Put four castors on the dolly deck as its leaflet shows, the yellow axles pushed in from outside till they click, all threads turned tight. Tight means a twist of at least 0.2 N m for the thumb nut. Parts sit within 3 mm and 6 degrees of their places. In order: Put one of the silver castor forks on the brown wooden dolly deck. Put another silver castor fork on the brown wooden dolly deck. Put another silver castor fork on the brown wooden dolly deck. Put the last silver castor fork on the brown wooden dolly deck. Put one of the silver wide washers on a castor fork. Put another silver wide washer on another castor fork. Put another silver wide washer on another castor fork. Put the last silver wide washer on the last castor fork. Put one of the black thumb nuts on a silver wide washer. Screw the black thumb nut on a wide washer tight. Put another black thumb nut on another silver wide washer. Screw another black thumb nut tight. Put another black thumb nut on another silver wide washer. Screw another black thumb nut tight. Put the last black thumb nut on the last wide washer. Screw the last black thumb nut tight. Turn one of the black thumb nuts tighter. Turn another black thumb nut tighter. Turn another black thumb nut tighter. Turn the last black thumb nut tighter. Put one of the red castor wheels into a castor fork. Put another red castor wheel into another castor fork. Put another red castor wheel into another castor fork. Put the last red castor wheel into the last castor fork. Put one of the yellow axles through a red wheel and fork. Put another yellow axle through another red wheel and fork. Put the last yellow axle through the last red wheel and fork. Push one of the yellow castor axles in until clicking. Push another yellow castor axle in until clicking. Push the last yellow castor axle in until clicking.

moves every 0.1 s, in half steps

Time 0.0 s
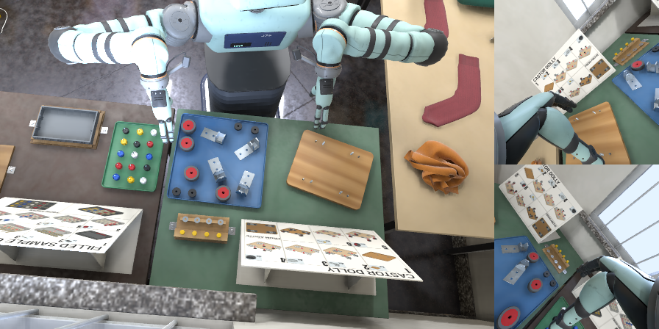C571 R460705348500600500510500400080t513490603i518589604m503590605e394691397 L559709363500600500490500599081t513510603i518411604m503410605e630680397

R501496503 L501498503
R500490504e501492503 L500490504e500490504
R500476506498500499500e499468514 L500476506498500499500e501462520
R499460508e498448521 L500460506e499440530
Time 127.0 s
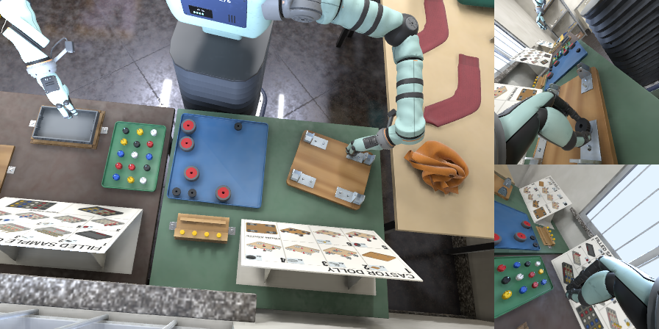C571 R395712358506598484537483409000t512534604i518542605m504541605e358659453 L603757351500600500598500518012t512478604i513445605m506462553e623695422

L499504502
L499500502
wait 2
L501498503t501494499i501506499
L501496503500508500500t500499500i500501500
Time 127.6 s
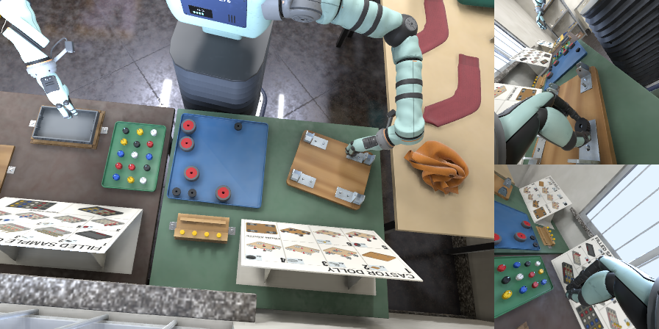C571 R395713358506598484537483409000t512534604i518542605m504541605e358659453 L603757351500600500599500517012t512478604i512444606m506462553e622695422

L501496503500542500500i500501500
L501498503500578500500t500499500
L500498500500594500500
L500496500500598500500t499499500i500501500
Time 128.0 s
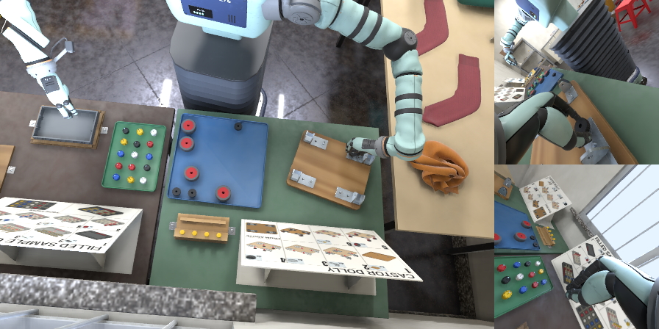C571 R395713358506598484537483409000t512534604i518542605m504541605e358659453 L603757351500600500591500460014t513479605i512443606m506462553e620696410

L499496502500598500500t499504499i500497499
L501496503500582500500t500505499
L501496503501510498500i501497499
L499496502501432498500t500501500m500500501
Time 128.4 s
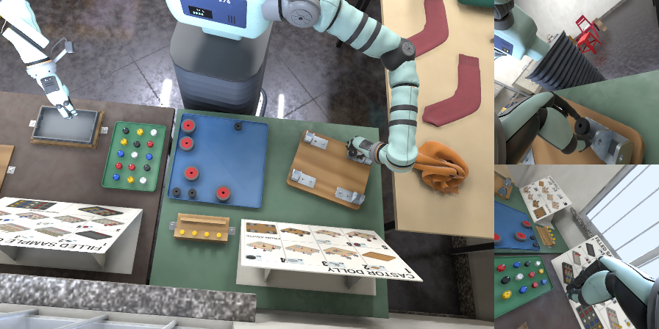C571 R395713358506598484537483409000t512534604i518542605m504541605e358658453 L603757351500600500577500436020t512483604i513440605m506462553e618696402

L500496504500398500500m500501504
L501496503498392499500i500500501m500500505
L499498502498390499500m500500505
L499496502499390502500t500499500m500500505
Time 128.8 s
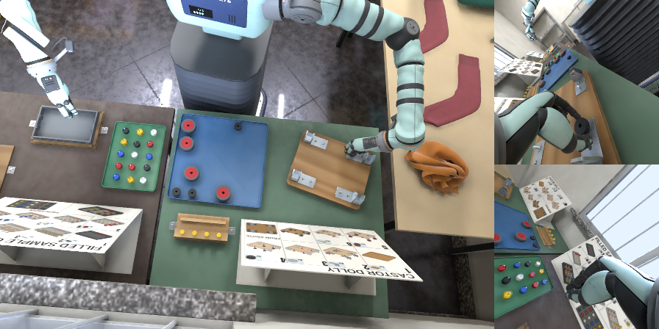C571 R395712358506598484537483409000t512534604i518542605m504541605e358659454 L603757351501600501599499513019t512482604i513439606m506463558e622694418

L499496502499392502500
L500496500498390499500t500498500i500504499m500501503
L502498501498390499500t500496500i500505499e504466566
L501496503497406501500i500505500e504458545
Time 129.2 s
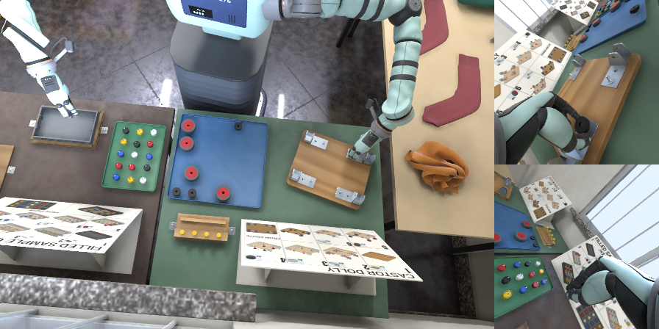C571 R395713358506598484537483409000t512534604i518542605m504541605e358659453 L603758351501600502559498581015t512480604i513442605m506464562e624688434

L499494502497484501500t500496500i500499500e497508518
L497496501497566501500t500499500i500503499
L499498502499600502500t501496499i501507498m500500498
L500498500499608502500m500500497
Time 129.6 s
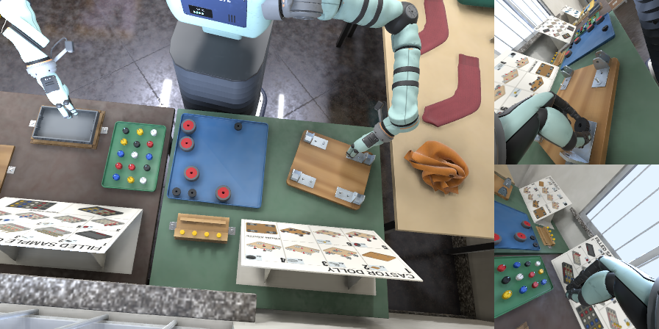C571 R395712358506598484537483409000t512534604i518542605m504541605e358659453 L603757351500600500589500546012t513477604i513443605m506464561e623693431

L500496500499610502500t500495499i501507499
L499494502500610500500m500500497
L499494502501608498500m500500497
L499496502501608498500t499496499i500504499m500500498
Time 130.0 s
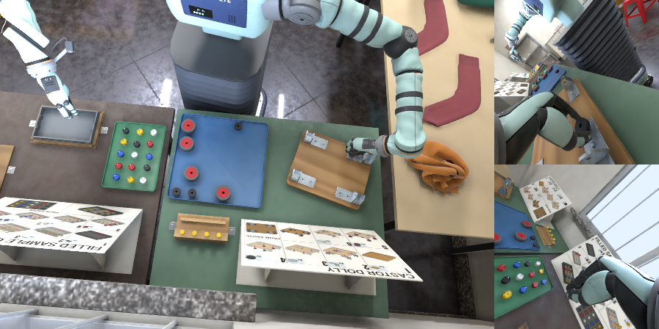C571 R395712358506598484537483409000t512534604i518542605m504541605e358659453 L603757351499600500594500465012t514478604i513444605m506464557e621695412

L501496503501608498500t500498500i500501500m500500501
L501494503501594498500t501500500i500499500
L501496503501516498500t500501500i500498500m500500502
L499496502501434498500t499502500
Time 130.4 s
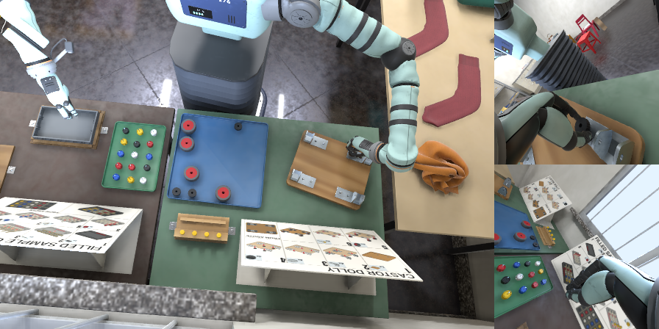C571 R395713358506598484537483409000t512534604i518542605m504541605e358658453 L603757351500600500577500436014t514479604i513442605m506464559e618695402

L500496504500398500500
L500498504500392500500t500501500
L501498503500392500500e515502583
L500496500500390500500t500501500i500499500m500500502
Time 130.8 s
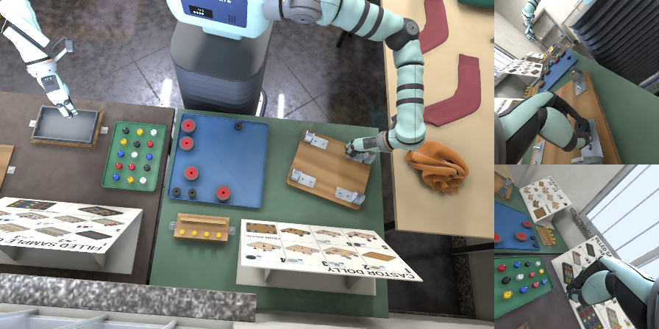C571 R395712358506598484537483409000t512534604i518542605m504541605e358659454 L603757351500600501599499512015t514480604i513441605m506464559e622694417

L499496502500390500500
L501496503498390499500t499498500i500502500m499500503
L503498503498390499500
L501498503497406501500t500494499i501506499m500500499
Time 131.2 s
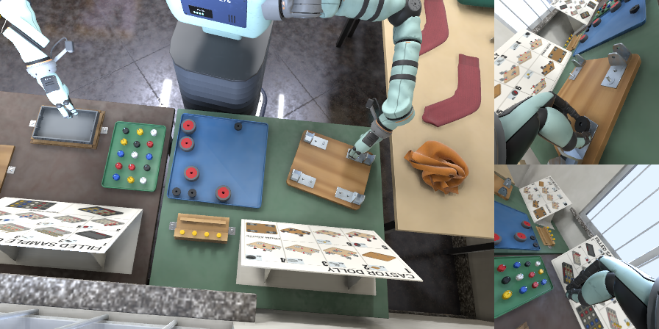C571 R395712358506598484537483409000t512534604i518542605m504541605e358659453 L604757351501600502558498581014t513478604i513441605m505464562e624689434

L497496501497484501500t500495499i501507499m500500497e499502514
L497496501497566501500t500495499i501508499
L500498500497600501500t500495499m500500497
L500496500499608502500m500500497
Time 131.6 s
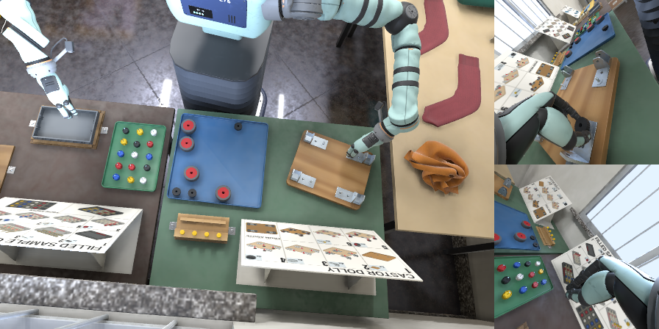C571 R395712358506598484537483409000t512534604i518542605m504541605e358659453 L603757351500600500589500546011t513477604i513443605m505464558e623693431

L499496502500610500500t500494499
L499496502500610500500m500500497
L499496502501608498500
L499496502501608498500t500495499i501504499
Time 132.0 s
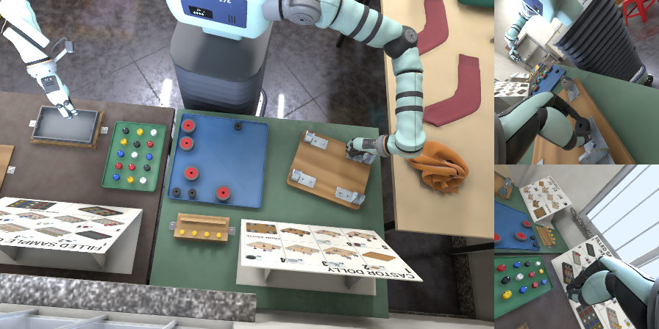C571 R395712358506598484537483409000t512534604i518542605m504541605e358659453 L603757351499600499594500465011t513477604i513444605m505464555e621695412

L501496503501608498500t500498500i500501500m500500501
L501496503501592498500t499500500i500499500
L501496503503516497500t500501500i500499500
L500496504503434497500t499502500i500498500m500500501
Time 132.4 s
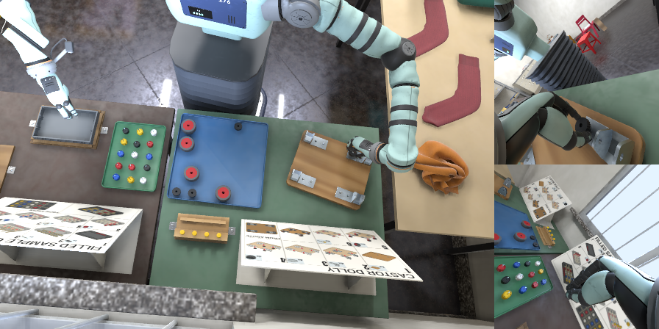C571 R395713358506598484537483409000t512534604i518542605m504541605e358659453 L603757350500600500577501436013t513478604i513442606m505464556e618695402

L500496504501398498500t500502500i500498500e518500563
L500498504500390500500t500502500
L501498503500390500500
L502496501500390500500m500500502
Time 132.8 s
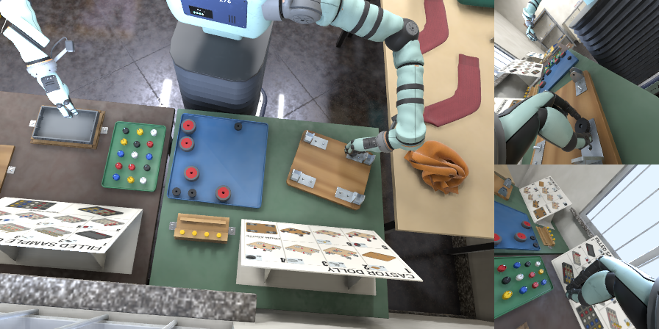C571 R395712358506598484537483409000t512534604i518542605m504541605e358659454 L603757351500600501599500512016t513480604i513440606m505464557e622694417

L499498502498390499500m500500503
L499498502498390499500t500497500i500504500m500500505
L501496503498390499500i500504499
L501496503498406499500t500493498i501508498m500499500
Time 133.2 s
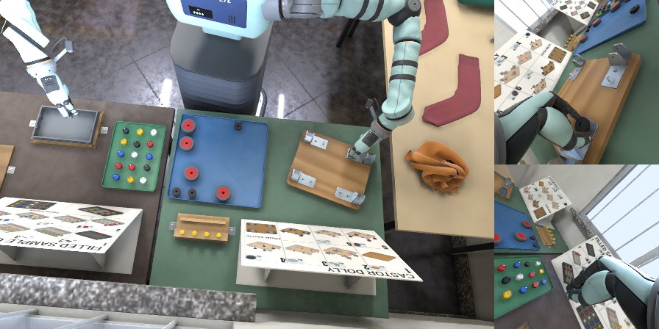C571 R395712358506598484537483409000t512534604i518542605m504541605e358659453 L603757351501600502558498581013t513478604i513442605m505464561e624689435

L499496502497484501500t499500500i500502500m500499501e499500514
L499496502497566501500t500497499i500506499
L500496500499600502500t500495499i500508498m500500498
L500498500499608502500i501508498
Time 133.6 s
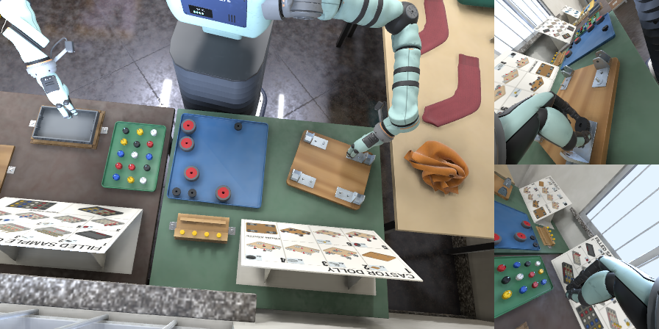C571 R395712358506598484537483409000t512534604i518542605m504541605e358659453 L603757351500600500589500546012t513477604i512443605m505463560e623693431

L499496502499610502500
L499496502500610500500m500500497
L499496502501608498500
L499496502501608498500t500496499i501505499
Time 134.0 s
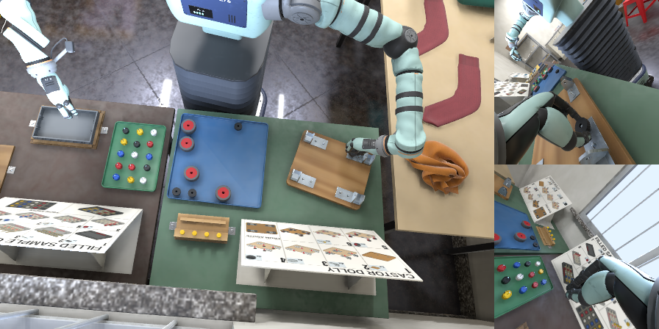C571 R395712358506598484537483409000t512534604i518542605m504541605e358659453 L603757351499600499594501465012t513478604i513444605m505463557e621695412

L501496503501608498500t500498500i500501500m500500501
L501494503501592496500t499500500i500499500m500500502
L501496503501516496500t500501500i500498500
L500496504501434498500t500502500i500498500
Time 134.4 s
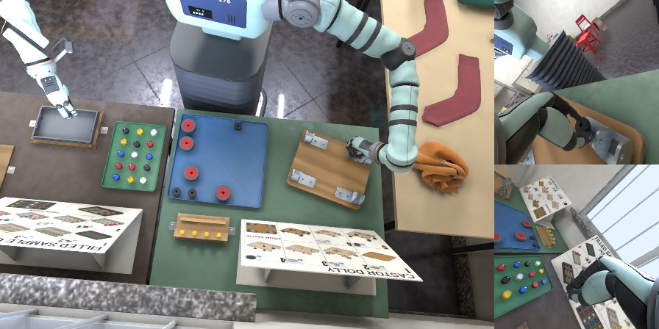C571 R395713358506598484537483409000t512534604i518542605m504541605e358658453 L603757350500600500577500436014t513479604i513442605m505463558e618695402

L502496505500398500500
L501496503500392500500e518502576
L501498503500390500500
L499498502500390500500t500501500m500500502
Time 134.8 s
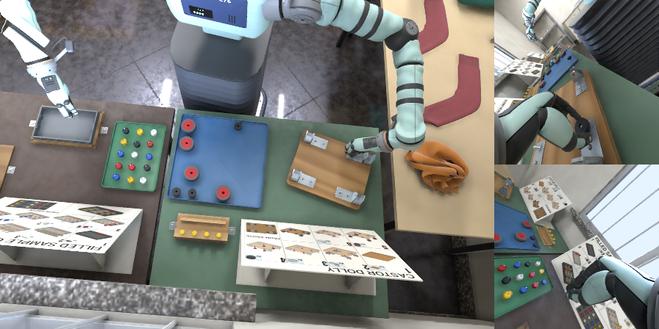C571 R395712358506598484537483409000t512534604i518542605m504541605e358659454 L603757351500600501599500512016t513480604i513441605m505463559e622695418

L499496502500390500500
L501496503500390500500t499497500i500503500m500500503
L504498501498390499500t499498500
L501498503498398499500t500494499i501506499m500500499
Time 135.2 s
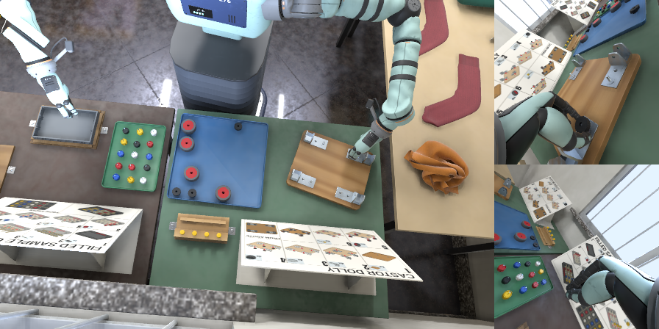C571 R395712358506598484537483409000t512534604i518542605m504541605e358659453 L604758351501600502558498582014t513478604i513441606m505463562e624689435

L497494501496438500500t501495499i501507498m500500497
L496494500t501494499i501508498
L499496502497496501500m500500497
Lt501495499i500504499m500500497
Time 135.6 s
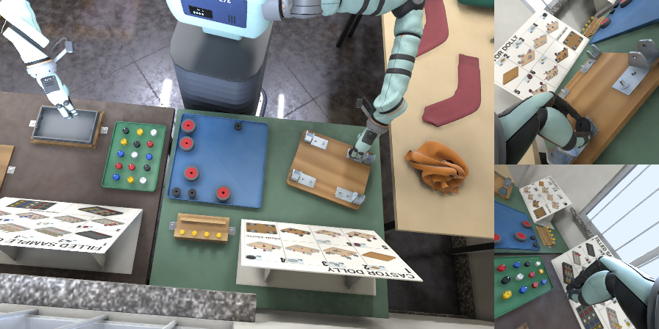C571 R395712358506598484537483409000t512534604i518542605m504541605e358659453 L603757351500600500542500591012t512477604i513443605m505463558e624684437

hold
Lt501496499m500500498e492540514
Lt501497500i500503500e483578528
Lm500500501e472598528
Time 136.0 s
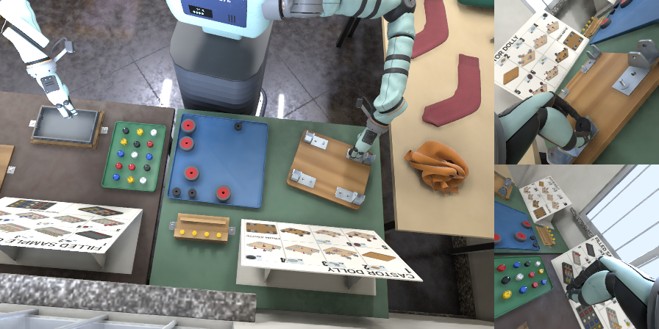C571 R395712358506598484537483409000t512534604i518542605m504541605e358659453 L603757351500600500542500591012t512477604i513442605m506463555e623692440

Le464602520
Lt501496499i500505499e457600511
Le451598500
Le445594491
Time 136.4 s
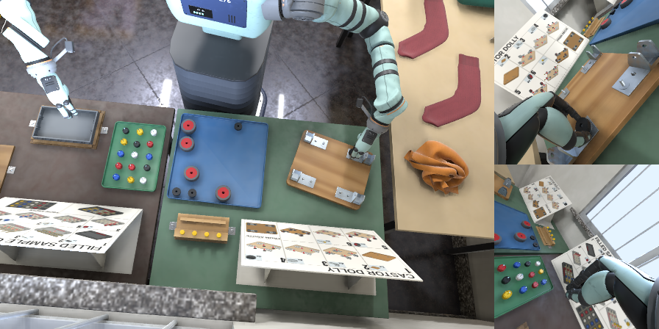C571 R395713358506598484537483409000t512534604i518542605m504541605e358659453 L603757351499600500542500591012t512477604i513442605m506463557e613715444

Lt501495499i501506499e459564488
Lt501494499
Lt501495499m500500499
Li500504499
Lm500499500
Lm500500501
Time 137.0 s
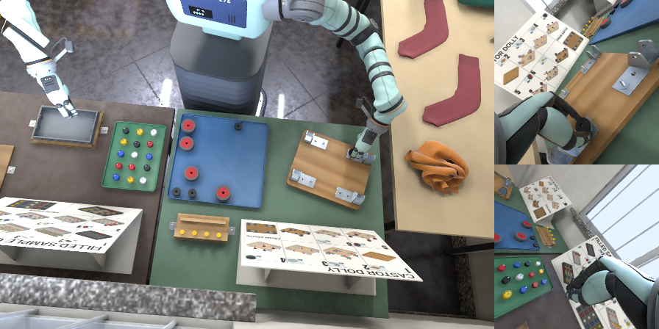C571 R395712358506598484537483409000t512534604i518542605m504541605e358659453 L603757351500600500542500591012t512477604i513443605m506463556e608723443

hold
L497498501500510500500
L497498501500550500500e515486472
L499498502500590500500
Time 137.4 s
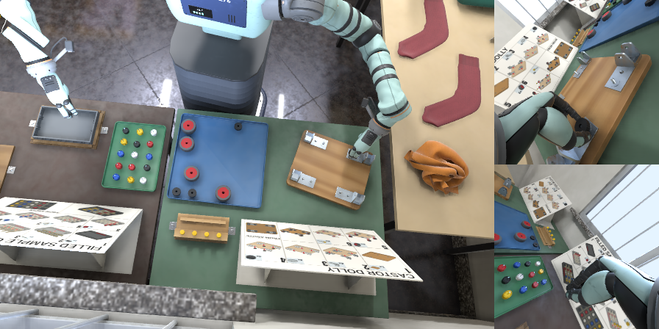C571 R395712358506598484537483409000t512534604i518542605m504541605e358659453 L603757351500600500564500576012t513477604i512443605m506463557e609721440

L500496500500606500500e532468424
L500496500500608500500
L498496499500608500500i501505499
L497496501502608501500t499494499i501506499m500500499
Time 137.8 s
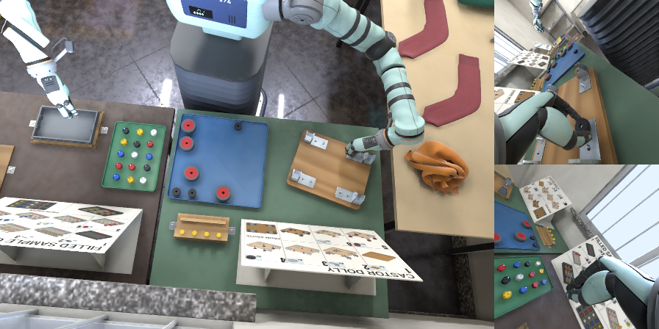C571 R395712358506598484537483409000t512534604i518542605m504541605e358659453 L603757351500600500600500504012t514478604i513444605m506463557e615713423

L499496502502608501500t499493498e503464409
L499496502500610500500t499495499i501504499
L497496501499610497500t500499500i500501500
L499496502501588498500t500501500i500499500m500500501e503452443
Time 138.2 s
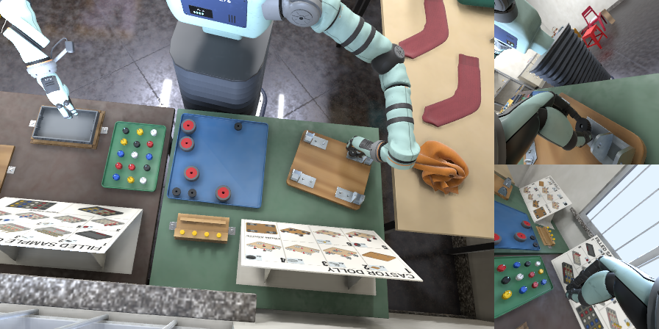C571 R395713358506598484537483409000t512534604i518542605m504541605e358659453 L603757351500600499571500430013t515479605i513443605m506463556e616706405

L499496502503506499500t500501500i500498500
L499496502500428500500t500502500i500498500
L500496504500398500500i500498500e510522568
L502498505500392500500t500501500
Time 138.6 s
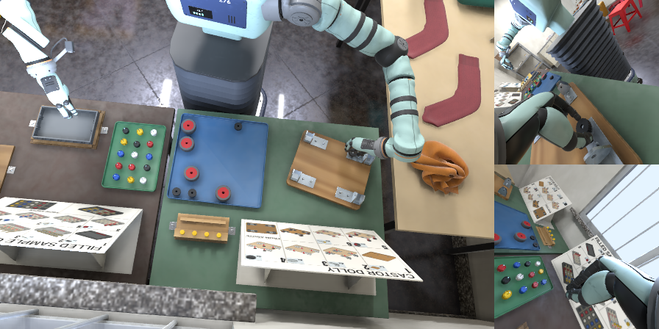C571 R395712358506598484537483409000t512534604i518542605m504541605e358658454 L603757351500600500596500473016t514481605i513441605m506463557e618704410

L501498503500390500500
L499498502500390500500t499501500m500500502
L499498502498390499500m500500503e489528594
L501496503498390499500t499496500i500503500m500500505
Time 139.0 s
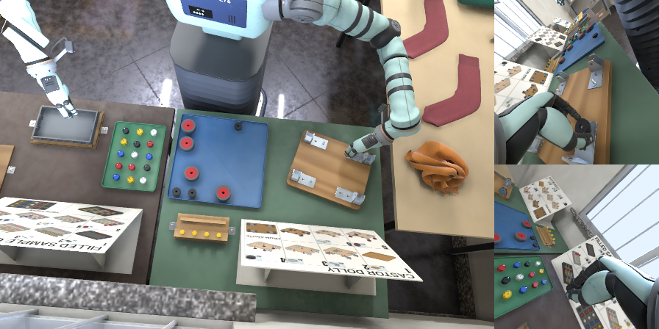C571 R395712358506598484537483409000t512534604i518542605m504541605e358659453 L603757351501600501584499554017t514481605i513441605m506464559e618709430

L501496503498390499500t499496499e483518581
L499496502497412501500t500492499i501507499m499500500
L499496502497492501500t499499500i500501500m500500501
L499498502499570502500t500495499i500505499m500500499
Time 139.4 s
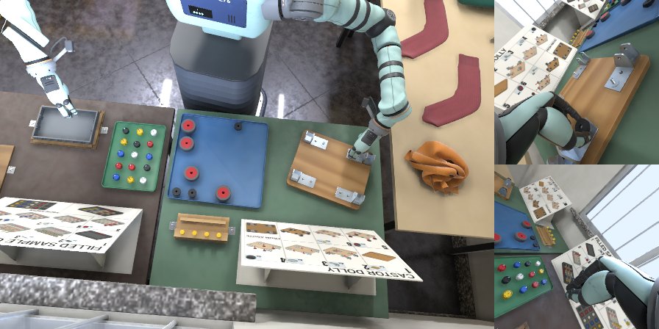C571 R395712358506598484537483409000t512534604i518542605m504541605e358659453 L603757351500600501565499576012t513478605i513443605m505464561e616710440

L500498500499602502500t501494498i501506498m500500498e514488426
L502498501499610502500t501493498i501508498
L500496500500610500500t499493499i501506499m500500497
L500496500500608500500t498493499m500500497
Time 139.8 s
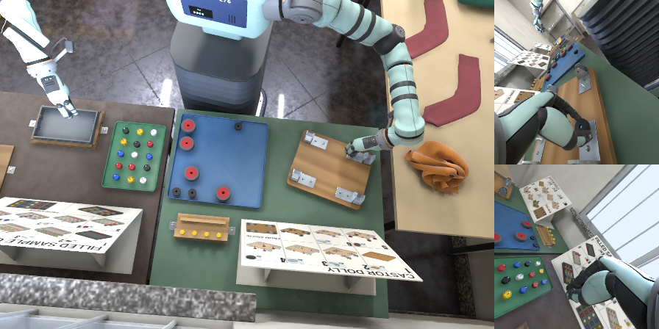C571 R395712358506598484537483409000t512534604i518542605m504541605e358659453 L603757351500600500600500504011t515478604i513444605m505464558e619706423

L500496500500608500500
L500496500500610500500t498495499i500504499
L499496502501610498500t500499500i500501500m500500501
L497496501501588498500t500501500i500499500
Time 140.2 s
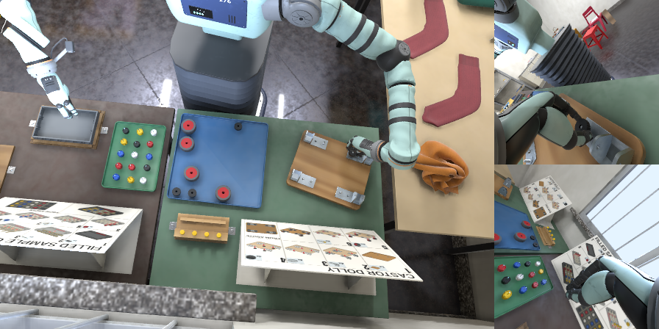C571 R395712358506599484537483409000t512534604i518542605m504541605e358659453 L603757351500600500572500430012t516478605i513443605m505464557e617701405

L497496501500508500500t500502500i500499500
L499496502500430500500t499502500i500498500m500500501
L500496504501398498500
L500498504501392498500
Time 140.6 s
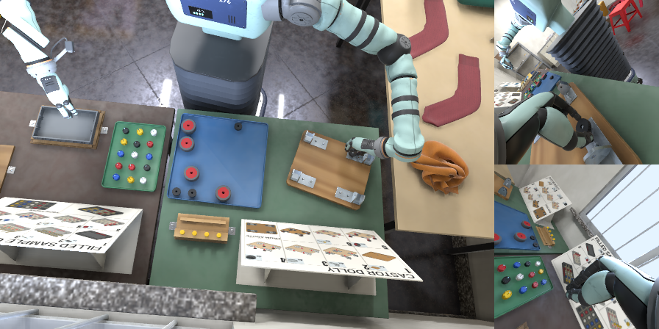C571 R395712358506598484537483409000t512534604i518542605m504541605e358658454 L603757351500600501596500473016t515481605i513442606m505464558e619701410

L501498503500390500500t499501500i500499500m500500501e504524588
L499498502499390502500
L499498502498390499500t499501500i500499500m500500502
L501498503498392499500t498496500i500504500m500500503
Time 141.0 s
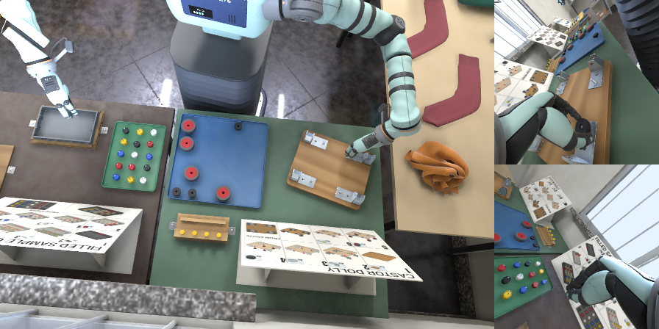C571 R395713358506598484537483409000t512534604i518542605m504541605e358659453 L603757351501600501584499554017t514481605i513441606m505464560e619705430

L501498503498392499500t499495499i500504499
L499496502497412501500t499492498i500507498m500500499
L497496501497492501500t500498499i500503499m500500501e497504507
L499498502500570500500t500495499i500506499m500500499
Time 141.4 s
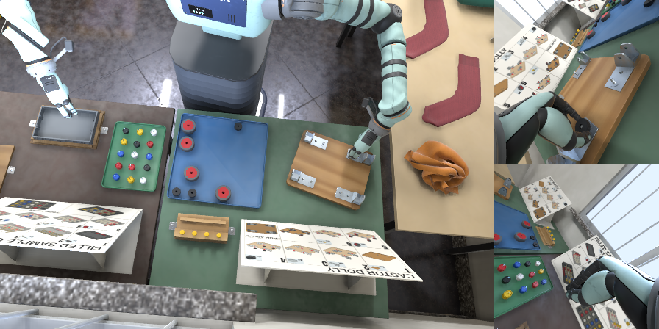C571 R395712358506598484537483409000t512534604i518542605m504541605e358659453 L603757351500600501564499577012t513478604i513443605m505464561e619705440

L499498502500604500500t501494499i501507499m500500498
L500498500499610502500t499494499
L500496500499610502500t499494499m500500497
L499496502500608500500m500500497
